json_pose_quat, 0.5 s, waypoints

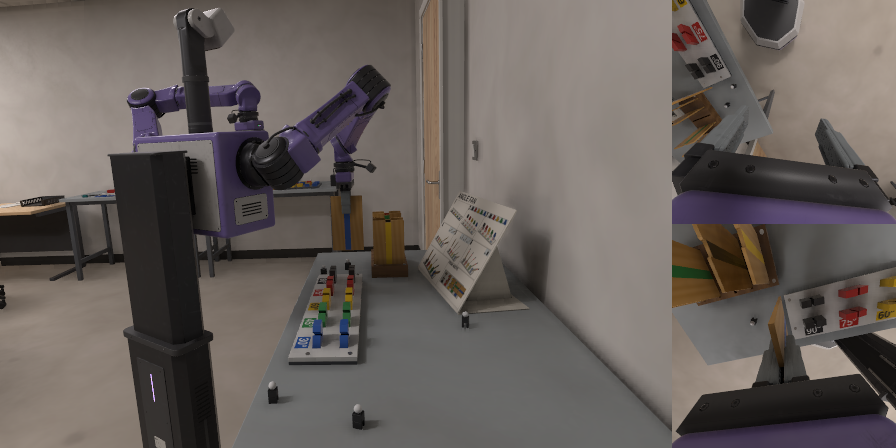R 487 -137 233, 0 0 -100, -88 -48 0, 9. L 387 176 407, 0 0 -100, 0 100 0, 94. Base. Camera -724 -988 472, 79 58 -19, 59 -81 -5
{"right": {"position": [0.487, -0.137, 0.233], "rotation": [0.001, 0.861, -0.509, 0.002], "gripper": 0.009}, "left": {"position": [0.387, 0.176, 0.407], "rotation": [0.000, -0.001, 1.000, 0.000], "gripper": 0.094}, "base": [0.000, 0.000, 0.000]}

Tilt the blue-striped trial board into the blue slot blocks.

{"right": {"position": [0.487, -0.138, 0.233], "rotation": [0.000, 0.861, -0.509, 0.002], "gripper": 0.000}, "left": {"position": [0.387, 0.175, 0.407], "rotation": [0.001, -0.001, 1.000, 0.000]}, "base": [-0.010, 0.001, -0.174]}
